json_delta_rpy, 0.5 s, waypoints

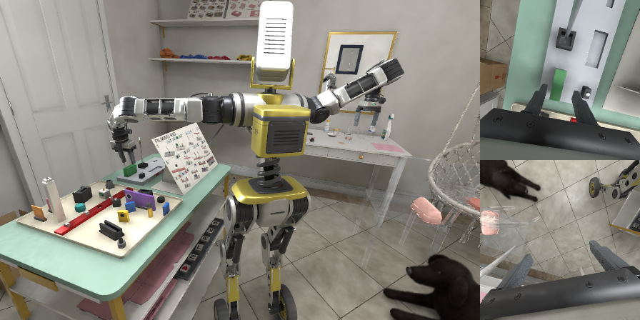R 192 -649 338, 0 0 -100, 0 100 0, 110. L 430 601 107, 17 -9 -98, -52 -85 -1, 48. Base. Camera -738 345 560, 89 -27 -37, -28 -96 4

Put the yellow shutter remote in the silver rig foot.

{"right": {"position": {"x": -0.2, "y": 0.0, "z": 0.3}}, "left": {"position": {"x": -177.5, "y": -16.2, "z": 20.9}, "rotation": {"roll": 5.0, "pitch": 9.4, "yaw": 7.9}, "grip": 0.49}, "base": {"forward": -0.1, "left": 0.0, "turn_left": 0.0}}
